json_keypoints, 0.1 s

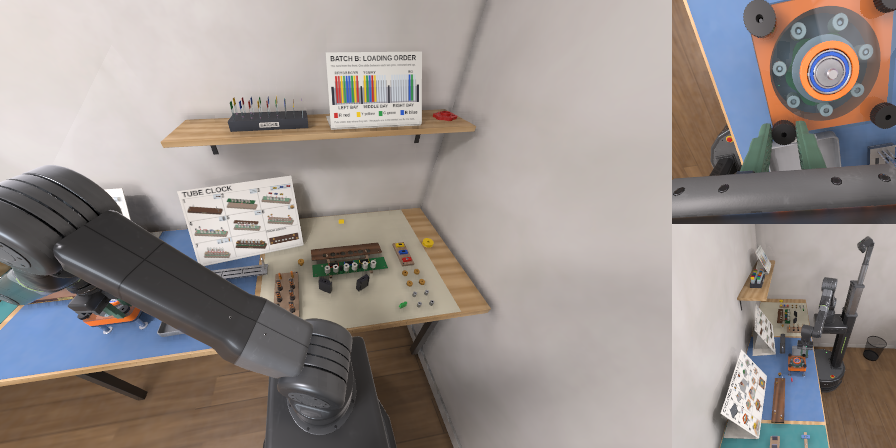R 326 551 108, 0 0 -100, 100 -10 1, 25. Base. Head -9 41. Camera -86 -9 723, 74 -11 -66, -15 -99 0
{"arm": {"points": [325.1, 551.0, 227.7, 303.1, 553.0, 107.6, 348.2, 548.6, 107.8]}, "base": [0.0, 0.0, 0.000], "head": [-0.149, 0.722]}

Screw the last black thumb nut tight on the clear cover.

{"arm": {"points": [325.3, 550.1, 228.0, 306.7, 555.2, 107.9, 345.3, 546.3, 108.1]}}
